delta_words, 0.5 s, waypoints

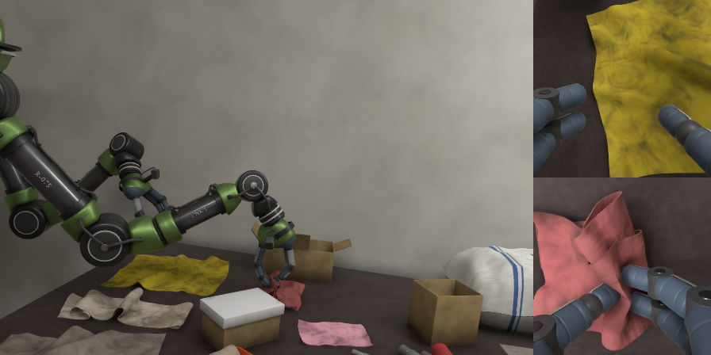R 47 398 1023, 0 100 1, -99 0 14, 1, tips 0 -9 144, 12 8 146, -12 10 146. L -275 323 1214, 62 79 -2, -24 17 -96, 54, tips 0 36 146, 12 -35 147, -12 -35 147. Camera 444, 1 14 99, 100 -8 0

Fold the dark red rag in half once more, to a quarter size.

R right 60 up 65 near 6 tipnear 1 ccw 1 tipright 6 close 1t500505498i500496499m500498499 L right 0 open 1t500500500i500499500m500499500
